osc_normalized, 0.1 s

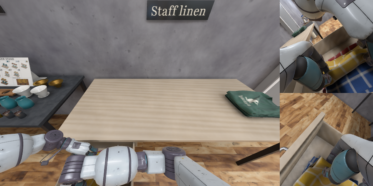R 265 315 736, 0 -27 -96, -1 96 -27, 0, tips 22 52 151, 25 73 154, 6 70 153. L 404 320 737, -1 -26 -97, -1 97 -26, 0, tips 23 -52 151, 28 -71 154, 7 -65 152. Base. Head 0 40. Camera 198 0 1457, 77 0 -64, 0 -100 0

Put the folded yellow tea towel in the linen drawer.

[-0.001, 0.011, -0.010, 0.000, 0.000, 0.000, 1.00, 0.000, 0.000, 0.000, 0.000, 0.000, 0.000, 0.000, 0.000, 0.000, 0.000, 0.009, -0.013, 0.000, 0.000, 0.000, 1.00, 0.000, 0.000, 0.000, 0.000, 0.000, 0.000, 0.000, 0.000, 0.000, 0.000, 0.000, 0.000, 0.000, 0.000]
